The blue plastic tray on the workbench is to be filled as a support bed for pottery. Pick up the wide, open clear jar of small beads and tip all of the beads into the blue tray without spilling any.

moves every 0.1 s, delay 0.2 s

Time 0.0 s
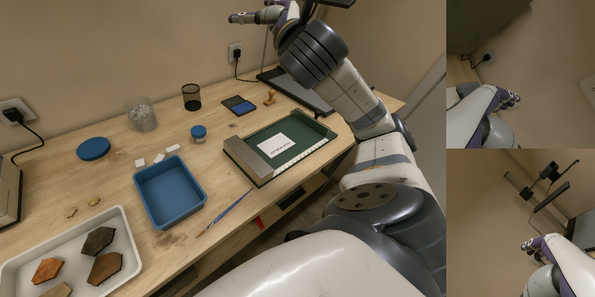C547 R515523375428504570570493572096t515488623i521606624m504606625r487607622l472604602e594576332 L387533292510500600598482490096t515512623i521394624m504394625r487393622l472396602e379598207

hold
Lt500501499i500498499
Lt500508497i500491496m500495498r500498499
Lt499515492i500484491m500490494r500492495l499495497
Lt501520487i500478485m500481487r500485490l499489492
Lt502518486m500481486r500483488l498482484
Lt500510490i500489489l499486487
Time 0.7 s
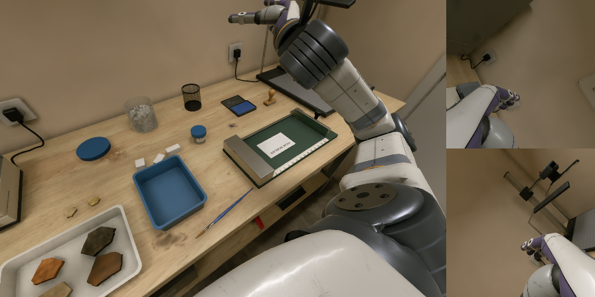C547 R515523375428504570570493572096t515488623i521606624m504606625r487607622l472604602e594576332 L387533292510500600598482490096t515519620i521389622m504389623r487391620l472395602e379598207

Lt499506494m500493494r500492494
Lr500494495l499496495
Ll499497496
L500500501
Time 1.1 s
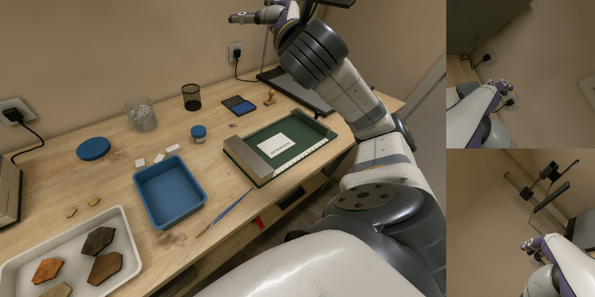C547 R515523375428504570570493572096t515488623i521606624m504606625r487607622l472604602e594576332 L387533292510500600598482490096t515536607i521371608m504371609r487374608l470378587e379598207

L501501506500502500500
L502501515499504500500e499498506
L503503525498507500500e498495509
L505504535497509500500e497493513
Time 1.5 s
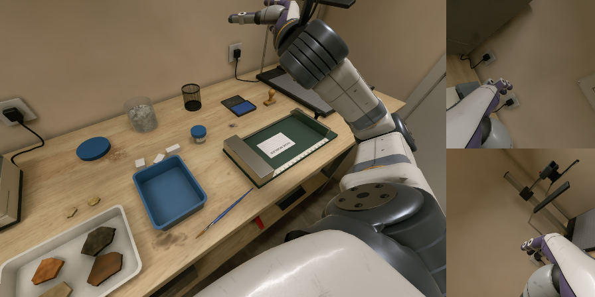C547 R515523375428504570570493572096t515488623i521606624m504606625r487607622l472604602e594576332 L387533293510500600598482490096t515536607i521370607m504370608r487370605l470377585e379598208

L508507544497511500500e498493517
L511509551497512501500e497490519
L514513557496514501500e497488521
L516517561495514502500e497485524
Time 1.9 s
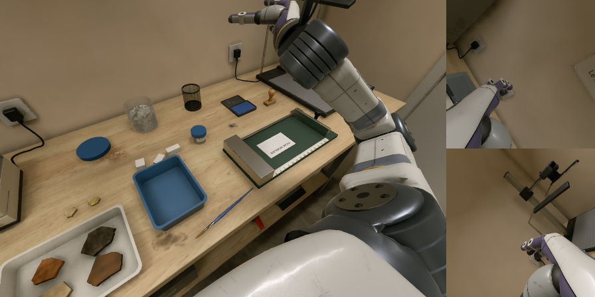C547 R515522375429504570570493572096t515488623i521606624m504606625r487607622l472604602e594576332 L389534305521503598596481480096t515536607i521370607m504370608r487370605l470376585e378596213

L518522563495514502500e497484525
L519526564495514503500e497482525
L518530562496513504500e498479525
L515532558496511505500e499478524
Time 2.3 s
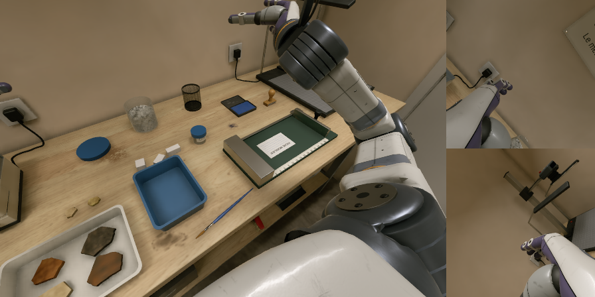C547 R515523375429504570570493571096t515488623i521606624m504606625r487607622l472604602e594576332 L395541328539510592591481463096t515536607i521370607m504370608r487370605l470376585e377590223

L511534553496509506500e500477524
L505534547496507507500e500476522
L499533541497506508500e500476519
L494529534498504509500e501478517
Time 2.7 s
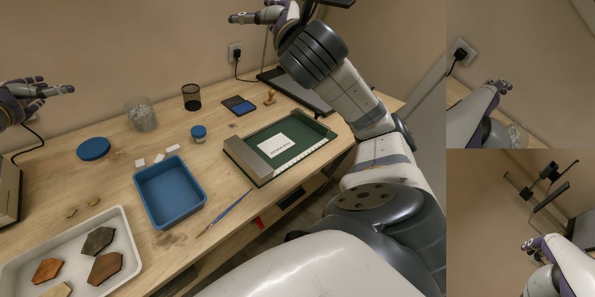C547 R515523375429504570570493571096t515488623i521606624m504606625r487607622l472604602e594576332 L403553353554518582584484448096t515536607i521370607m504370608r487370605l470376585e377581233

L490525528499502509500e502480516
L487521523499501508500e502482513
L487516517499501507500e501483509
L487511512500501506500e501487507
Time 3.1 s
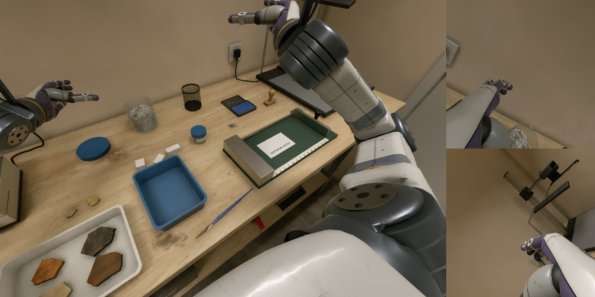C547 R515523375429504570570493572096t515488623i521606624m504606625r487607622l472604602e594576332 L401568371557528577581493442096t515536607i521370607m504370608r487370605l470376585e377572240

L490507508500500504500e501491505
L494504504500500503500
hold
hold
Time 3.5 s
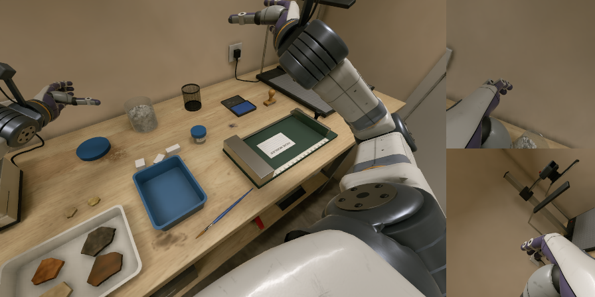C547 R515523375429504570570493572096t515488623i521606624m504606625r487607622l472604602e594576332 L396573376556533576581499441096t515536607i521370607m504370608r487370605l470376585e378566244

hold
L500506500t500492507i500513510m500512510r500512510l502505506
L500515500t500488510
L500527501t500488509m500511509l502505506
L501537503t500495503i500502501m500500499l501505504
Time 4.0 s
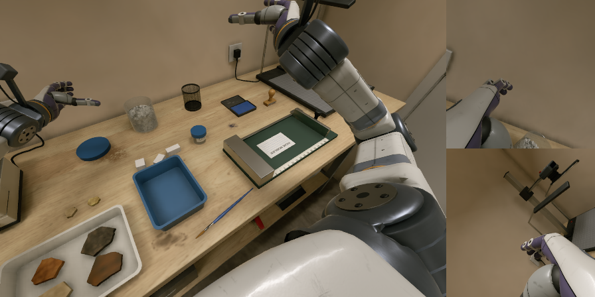C547 R515523375428504570570493572096t515488623i521606624m504606625r487607622l472604602e594576332 L396574377556534576581500441096t515535608i521372609m504371610r487371607l470377586e378566244

L505542507500499500500t500503498i500501501m500502501l500504503
L509543512t500503498l500502502e516527511
L514539517t500501499r500501500
L514531519t500497502
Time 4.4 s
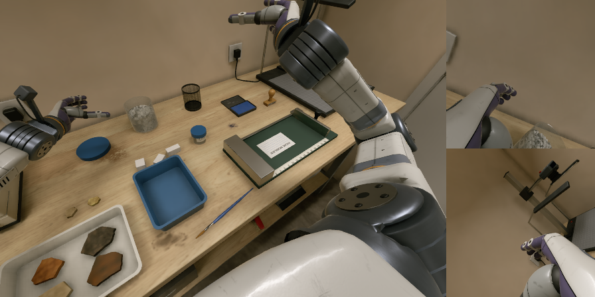C547 R515523375428504570570493572096t515488623i521606624m504606625r487607622l472604602e594576332 L396588378555534576581500441096t515525615i521382616m504380616r487381615l472385594e381576245

L512522516t500495502i500503501m500502500
L508512511t500487505i500508503m500504501
L504505505t500498501i500501500m500500501
L501501501t500502500i500497499m500498500
